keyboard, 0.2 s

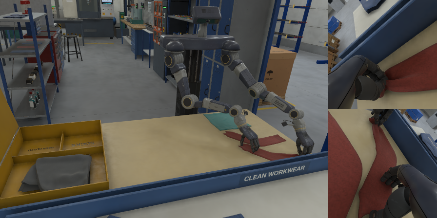R 549 794 1241, 0 100 -1, 75 -1 -66, 68, tips 15 5 124, 21 88 125, 4 88 125, -13 89 121, -28 91 109. L 829 792 1173, 0 100 0, -29 0 96, 0, tips 16 -54 118, 21 -59 126, 3 -56 125, -12 -51 122, -28 -53 109. Base. Camera 809, 2 41 91, 100 -4 0

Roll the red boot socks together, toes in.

R> f4 middle 1 0 1
